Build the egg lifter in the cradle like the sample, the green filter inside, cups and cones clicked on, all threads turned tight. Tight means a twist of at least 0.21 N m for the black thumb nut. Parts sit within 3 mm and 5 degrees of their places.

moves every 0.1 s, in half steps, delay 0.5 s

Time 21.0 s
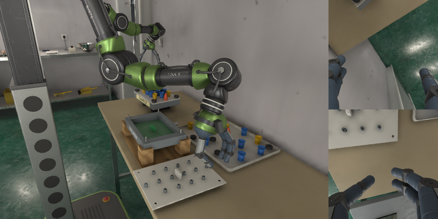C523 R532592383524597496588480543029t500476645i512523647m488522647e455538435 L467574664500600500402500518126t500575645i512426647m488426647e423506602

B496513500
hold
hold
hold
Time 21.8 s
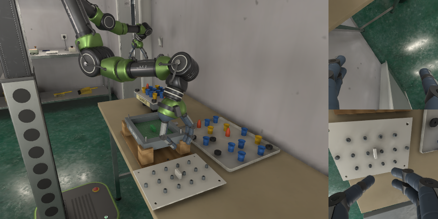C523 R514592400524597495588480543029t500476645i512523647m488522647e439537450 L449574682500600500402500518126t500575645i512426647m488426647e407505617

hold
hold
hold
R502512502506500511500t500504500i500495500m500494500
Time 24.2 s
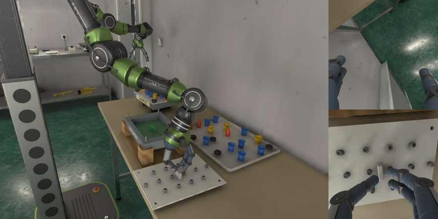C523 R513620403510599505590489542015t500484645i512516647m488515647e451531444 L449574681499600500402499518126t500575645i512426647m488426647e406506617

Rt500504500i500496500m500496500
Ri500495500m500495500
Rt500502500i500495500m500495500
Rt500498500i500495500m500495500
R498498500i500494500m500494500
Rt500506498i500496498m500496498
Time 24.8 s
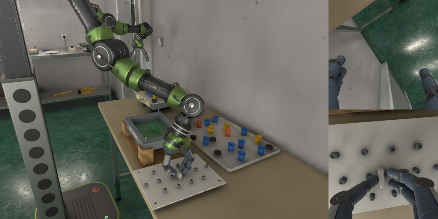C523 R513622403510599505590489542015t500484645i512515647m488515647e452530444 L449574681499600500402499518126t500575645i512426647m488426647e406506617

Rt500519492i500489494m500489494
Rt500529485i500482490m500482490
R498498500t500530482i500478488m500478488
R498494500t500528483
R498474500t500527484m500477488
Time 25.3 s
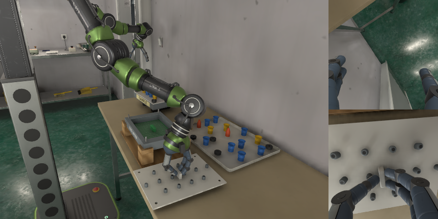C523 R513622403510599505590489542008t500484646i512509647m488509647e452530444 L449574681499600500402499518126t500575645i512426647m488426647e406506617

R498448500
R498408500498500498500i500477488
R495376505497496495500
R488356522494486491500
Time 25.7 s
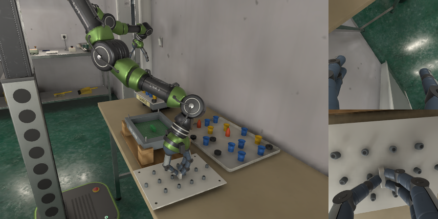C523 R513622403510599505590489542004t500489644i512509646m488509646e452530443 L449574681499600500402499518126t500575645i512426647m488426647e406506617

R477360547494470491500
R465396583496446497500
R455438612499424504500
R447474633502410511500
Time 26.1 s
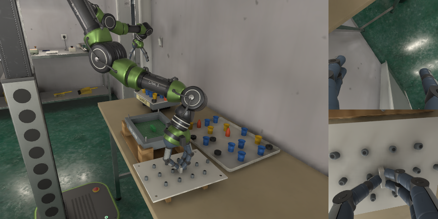C523 R513608403511599504589488543004t500489644i512509646m488509646e447533446 L449574681499600500402499518126t500575645i512426647m488426647e406506617

R446490639502404511500
R444496640501402508500
R444496640501400504500
R442498640502400502500
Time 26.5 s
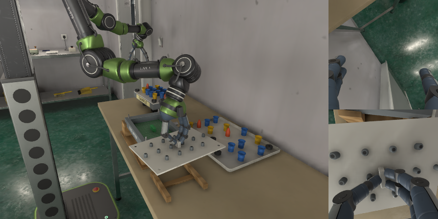C523 R509592414512599505576488564003t500489644i512509646m488509646e435540455 L449574681499600500402499518126t500575645i512426647m488426647e406506617

R442500640502402500500
R445504636500406500500
R451508625500412498500
R459516600502430500500
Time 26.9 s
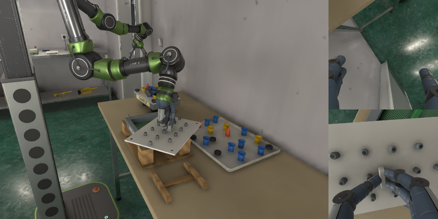C523 R500592437503600509532490594003t500489644i512509646m488509646e419544464 L449574682499600500402499518126t500575645i512426647m488426647e406506617

R470520574502448500500
R484516544502470500500
R492510521
hold
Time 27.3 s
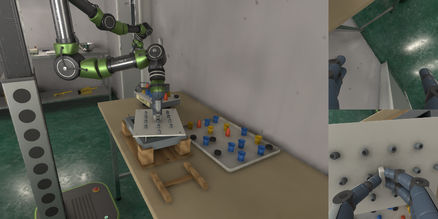C523 R490593461497600509474491596003t500489644i512509646m488509646e403544466 L449574682499600500402499518126t500575645i512426647m488426647e406506617

hold
R498498498502500498500
hold
hold
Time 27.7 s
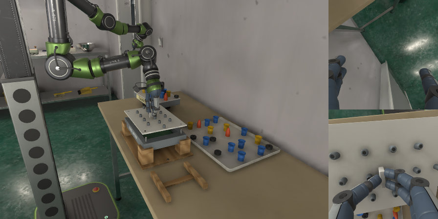C523 R487595469495600508458490590003t500489644i512509646m488509646e398544464 L449574682499600500402499518126t500575645i512426647m488426647e406506617

hold
R498506498504500503500
R501514496506502503500
R501514496
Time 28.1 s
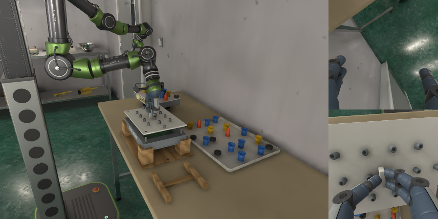C523 R488595469495599509457490590003t500489644i512509646m488509646e397544464 L449574682499600500402499518126t500575645i512426647m488426647e406506617

hold
R498500498502500500500
R498498498
hold
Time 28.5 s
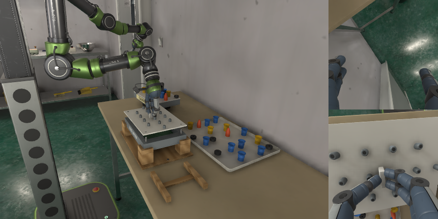C523 R488597469494599511458487590003t500489644i512509646m488509646e398544464 L449574682499600500402499518126t500575645i512426647m488426647e406506617

hold
R498500498t500526485i500477487m500476487
R498504498
R498510498
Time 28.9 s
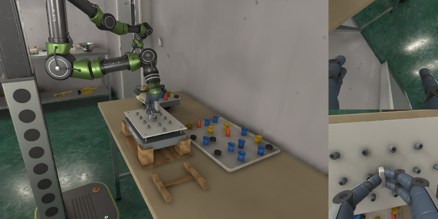C523 R488598469494599512458486590003t500489644i512509646m488509646e398544465 L449574682499600500402499518126t500575645i512426647m488426647e406506617

R498512498
R498512498
R498512500
R498514500
R498514500
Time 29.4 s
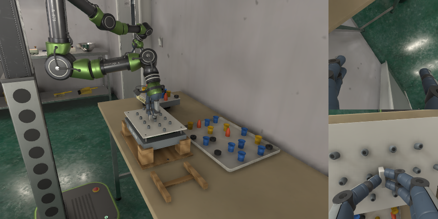C523 R488598469494599512458486590003t500489644i512509646m488509646e398544465 L449574682499600500402499518126t500575645i512426647m488426647e406506617

R500512498
R500512498
R498512498
R498510498
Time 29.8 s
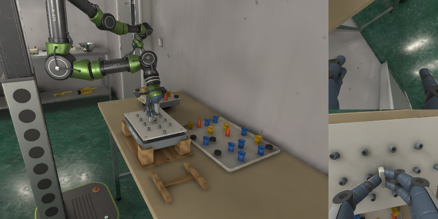C523 R488601469494599512458486590003t500489644i512509646m488509646e398544465 L449574682499600500402499518126t500575645i512426647m488426647e406506617

hold
hold
hold
Rt500518491i500484492m500484492
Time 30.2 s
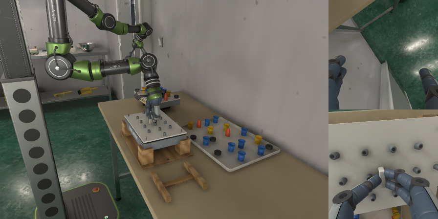C523 R488604469494599512458486590003t500489644i512509646m488509646e398544465 L449574682499600500402499518126t500575645i512426647m488426647e406506617

Rt500504499i500496499m500496499
Rt500499500i500501500m500501500
R498502500t500498500i500502500m500502500
Rt500498500i500502500m500502500
R498498498
R498476498m500501500
R506452499t500498500
R548444507498502498500
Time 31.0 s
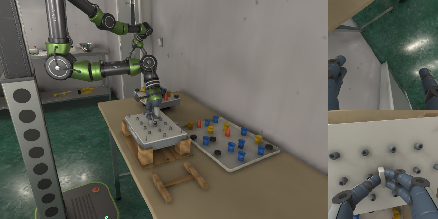C523 R488604469494599512458486590008t500486645i512511647m488511647e398544465 L449574682500600500402499518126t500575645i512426647m488426647e406506617

R595448515496504497500t500500501i500503500m500503500
R638466523492508497500t500500501
R664484526492510497500t500499501
R672510527491510496500
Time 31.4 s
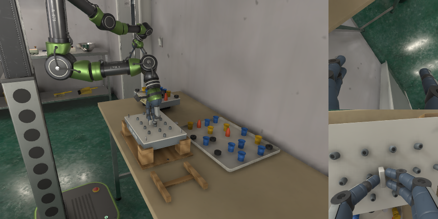C523 R488603469494599512458486590010t500485645i512512647m488512647e398544465 L449574682499600500402499518126t500575645i512426647m488426647e406506617

R666534526491510496500i500501500
R638570523492508497500
R605598517494506497500
R563604511
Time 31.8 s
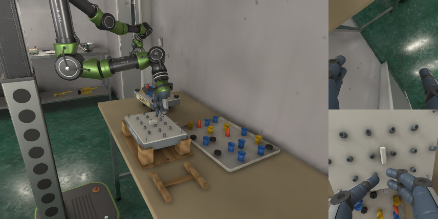C523 R503595471496599510460489591013t500485645i512514647m488515647e417544468 L449574682500600500402500518126t500575645i512426647m488426647e406505617

R531588506
R510558502
hold
hold
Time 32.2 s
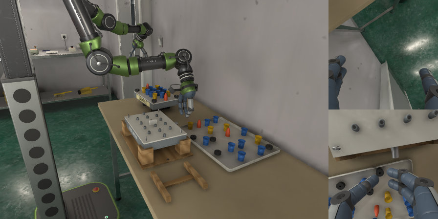C523 R529602476497600505465494594015t500484645i512515647m488515647e442538473 L449574682499600500402499518126t500575645i512426647m488426647e406506617

R496502499500500498500
hold
hold
Rt500491500i500508500m500508500
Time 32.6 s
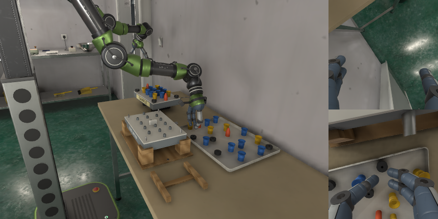C523 R536616477498600504466495594015t500484645i512515647m488515647e449534474 L449574682499600500402499518126t500575645i512426647m488426647e406506617

R498498498500502500500t500487500i500513500m500513500
hold
R498498498500500500500i500507500
hold
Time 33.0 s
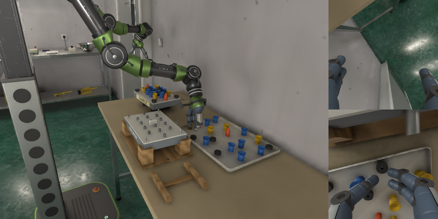C523 R535617477498600504466495594015t500484645i512515647m488515647e449535474 L449574682499600500402499518126t500575645i512426647m488426647e406506617

R498502500500500500500
R498516500500506500500
R498530498500510500500
R498544498500512498500
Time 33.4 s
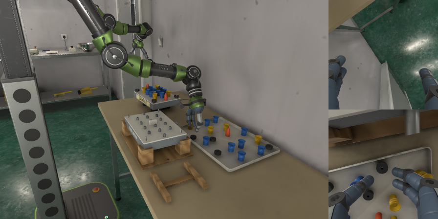C523 R536617477499600504467495594037t500472646i512527647m488526647e449534474 L449574682499600500402499518126t500575645i512426647m488426647e406506617

R498552498500512498500
R498554498
R496548497500506500500
R496532499
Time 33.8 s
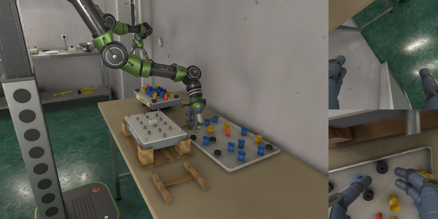C523 R536618477498600504468495595040t500471646i512528647m488528647e450534475 L449574682500600500402499518126t500575645i512426647m488426647e406506617

R496516499
hold
hold
hold
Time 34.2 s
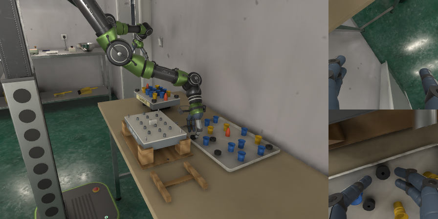C523 R536627477499600504473496596040t500471646i512528647m488528647e456530476 L449574682500600500402499518126t500575645i512426647m488426647e406506617

hold
Rt500505500i500495500m500495500
hold
Ri500495500m500495500
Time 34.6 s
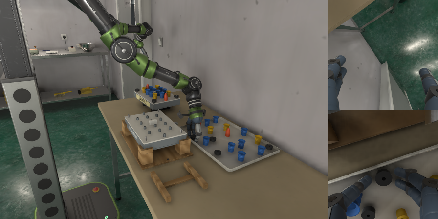C523 R536629477499600504475496597040t500471645i512528647m488528647e458529476 L449574682500600500402499518126t500575645i512426647m488426647e406506617

R496502499t500504500i500495500m500495500
Rt500504500i500495500m500495500
Rt500504500i500495500m500495500
Rt500504500i500495500m500495500
Rt500504500i500495500m500495500
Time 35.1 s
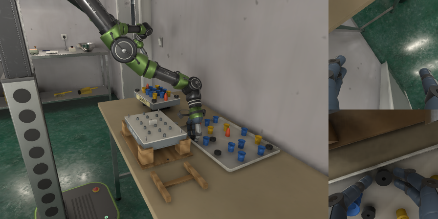C523 R536629477499600504475496597033t500474645i512524647m488524647e458529476 L449574682500600500402499518126t500575645i512426647m488426647e406506617

Rt500499500i500499500m500495500
R496498499m500495500
R494478499i500500499m500494500
R490452500500496500500t500503500i500496499m500498499
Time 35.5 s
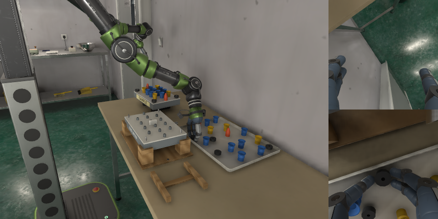C523 R536629476499600504475496597024t500477645i512519647m488518647e458529476 L449574682500600500402499518126t500575645i512426647m488426647e406506617

R475420502500488500500t500509498i500493498m500496498
R459396505500478500500
R430386508500464500500t500509497i500493498m500495498
R400382512500448500500t500509497i500492498m500494498
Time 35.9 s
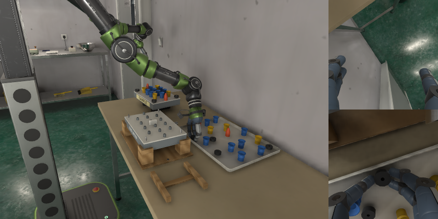C523 R536629477499600504474496597023t500476645i512518647m488514647e457530476 L449574682499600500402499518126t500575645i512426647m488426647e406506617

R371394517500432500500t500510497i500491497m500493497
R350408520500420500500t500511496i500489496m500492496
R336428521500410502500t500512496m500491496
R327444522500406502500m500492497
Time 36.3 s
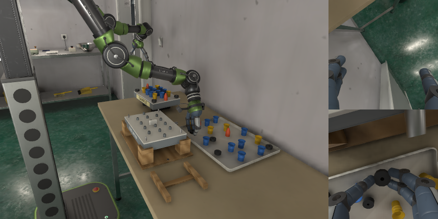C523 R532617477499600504467496594020t500478645i512517647m488514647e442537474 L449574682499600500402499518126t500575645i512426647m488426647e406506617

R323460523500404502500
R323470523500402500500
R325478523500404500500
R333486523500406500500
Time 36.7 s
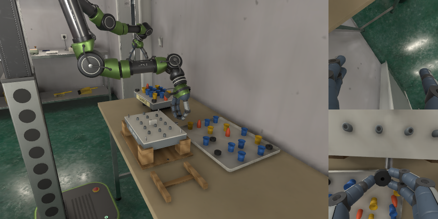C523 R512601480498600503435496576019t500479645i512517647m488513646e414544468 L449574682499600500402499518126t500575645i512426647m488426647e406506617

R354492520500420500500
R385496516500436500500
R423498508502458500500
R459500505502476500500
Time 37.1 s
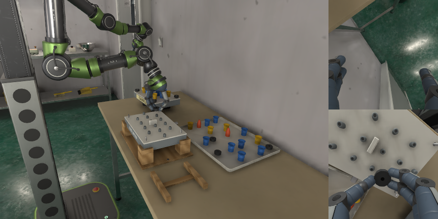C523 R481594484496600501404496526019t500479645i512517647m488513646e385541457 L449574682500600500402499518126t500575645i512426647m488426647e406506617

hold
R494500499
hold
L496498497
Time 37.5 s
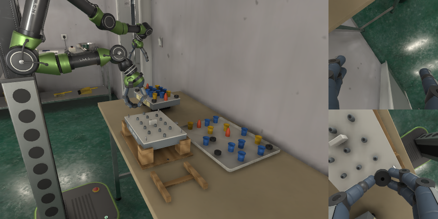C523 R462593487497600499401496490019t500479645i512517647m488513646e368533446 L449574682500600500402500518126t500575645i512426647m488426647e407505617

R496504497
R494522501497500504500
R494542501493500505500
R494552501
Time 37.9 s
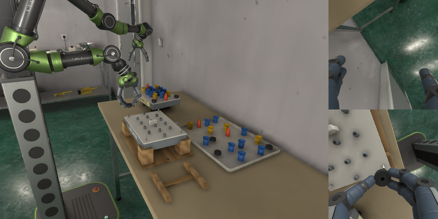C523 R458593487497600499402496483019t500479645i512517647m488513646e366532444 L449574682500600500402499518126t500575645i512426647m488426647e407505617

R496554501493500503500
R496548499
R498540500
R498526498
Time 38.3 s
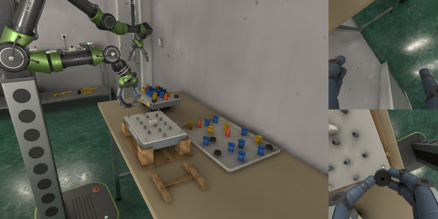C523 R458595487496600498402495483019t500479645i512517647m488513646e367533444 L449574682500600500402500518126t500575645i512426647m488426647e406505617

hold
hold
hold
Rt500508497i500492497m500495498
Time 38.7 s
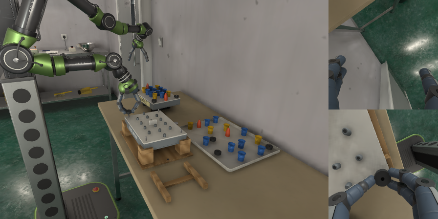C523 R457603488494600495402493483019t500479645i512517647m488513646e370534444 L449574682500600500402499518126t500575645i512426647m488426647e406505617

R498500498t500502499i500498499m500499499
R498496498t500499500i500501500m500501500
R498492498t500498500i500502500m500502500
R498484498t500497500i500503500m500503500
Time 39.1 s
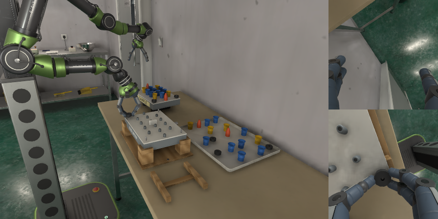C523 R457605488494600495402493483020t500478644i512517646m488514646e370534444 L449574682500600500402499518126t500575645i512426647m488426647e406505617

R496476497t500496500i500505500m500505500
R494478499502504502500t500487500i500514500m500517500
R488484498501506504500t500479501i500521500m500525501
R482488499503512509500t500474501i500527500m500530501
R476486498502516511500t500472500i500528500m500530500
R472484497504518513500t500477500i500525500m500525500
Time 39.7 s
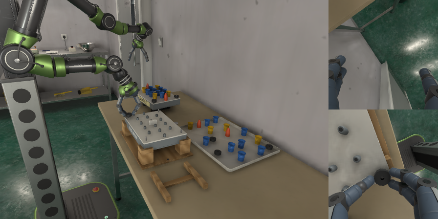C523 R457603488494600495402493483026t500475645i512520647m488517646e370534444 L449574682499600500402499518126t500575645i512426647m488426647e406505617

R468486496503520515500t500487499i500516499m500516499
R470492495504518513500
R475500491502516511500
R480512486
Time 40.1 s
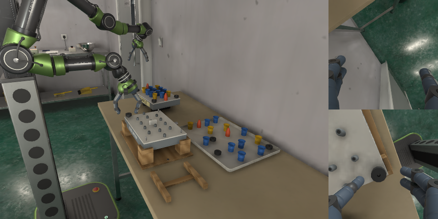C523 R455601488490599496401490488081t500449646i512547647m488547648e369533443 L449574682500600500402499518126t500575645i512426647m488426647e406505617

R485518483501506504500
R482518478
R476514477
R465510479
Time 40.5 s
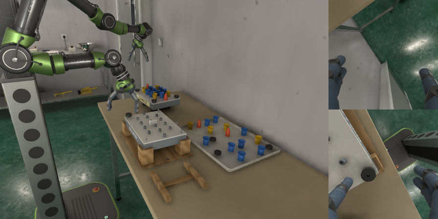C523 R450599487483599499402483498110t500436645i512563647m488562647e369533443 L449574682500600500402499518126t500575645i512426647m488426647e406505617

R458506484
R452504495t500502501
R452502508
R457502523t500507502
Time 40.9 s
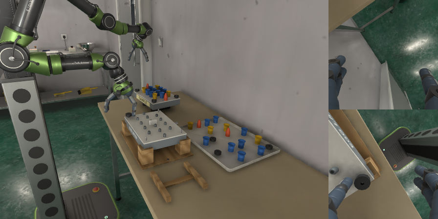C523 R447602484481598500402481501110t500435645i512563646m488563647e365531443 L449574682499600500402499518126t500575645i512426647m488426647e406505617

R469500537t500510503
R487500550t500509503
R504500558t500505502
R522500549
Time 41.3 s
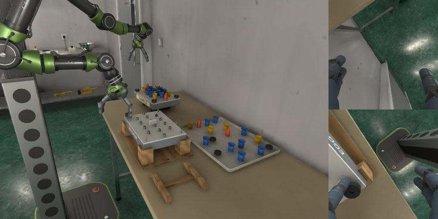C523 R441603483481598500402481502117t500429643i512563646m488563647e362528437 L449574681499600500402499518126t500575645i512426647m488426647e407505617

R535500533t500496499
R543500512t500494498
R542498491t500493498
R535498474t500492498
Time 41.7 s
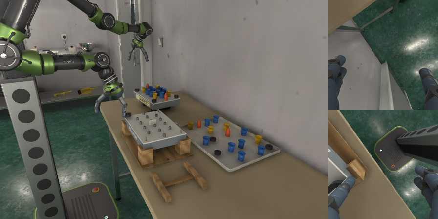C523 R437603488481598500402481502103t500443647i512563646m488563647e370529429 L448574681500600500402499518126t500575645i512426647m488426647e407505617

R527498462t500492498
R511500453t500493498
R494500452
R477500457
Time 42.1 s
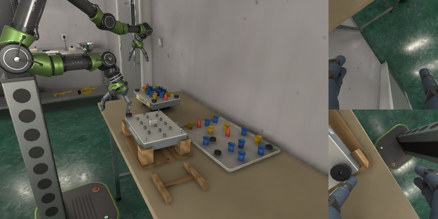C523 R443603492481598500402481501104t500441647i512563646m488563647e372532435 L449574682500600500402499518126t500575645i512426647m488426647e406505617

R465500467t500502500
R456500486t500504501
R455500502t500507502
R460500521t500510503
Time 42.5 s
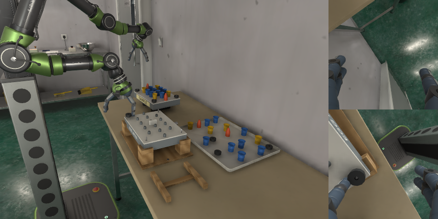C523 R446603486481598500402481500115t500431644i512563646m488563647e367531441 L449574682499600500402499518126t500575645i512426647m488426647e406506617

R469500537t500513504
R485498550t500515505
R503498560t500510503
R521500551
